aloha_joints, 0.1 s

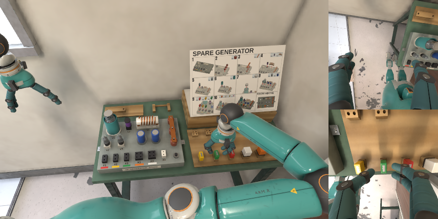R joints 99 130 -73 129 -71 79 -62, 326 -440 894, 0 0 -100, -7 -100 0, 37, tips 0 -28 145, 12 27 147, -12 26 147. L joints 147 71 -84 85 -62 109 -40, 507 216 1110, 0 0 -100, 0 -100 0, 126, tips 0 75 145, 12 -74 147, -12 -74 147. Torso joints 361. Base. Camera -44 -159 1621, 65 -11 -75, -17 -99 -1
[2.561, 1.234, -1.465, 1.478, -1.084, 1.908, -0.704, 1.00, 0.000, 0.075, 0.145, 0.012, -0.074, 0.147, -0.012, -0.074, 0.147, 1.729, 2.262, -1.282, 2.256, -1.242, 1.378, -1.085, 0.30, 0.000, -0.028, 0.145, 0.012, 0.027, 0.147, -0.012, 0.026, 0.147, 0.361, 0.000, 0.000, 0.000]

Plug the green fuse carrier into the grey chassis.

[2.560, 1.234, -1.465, 1.477, -1.084, 1.908, -0.706, 1.00, 0.000, 0.075, 0.145, 0.012, -0.074, 0.147, -0.012, -0.074, 0.147, 1.728, 2.260, -1.284, 2.252, -1.241, 1.375, -1.085, 0.30, 0.000, -0.027, 0.145, 0.012, 0.026, 0.147, -0.012, 0.027, 0.147, 0.361, -0.001, 0.000, -0.001]
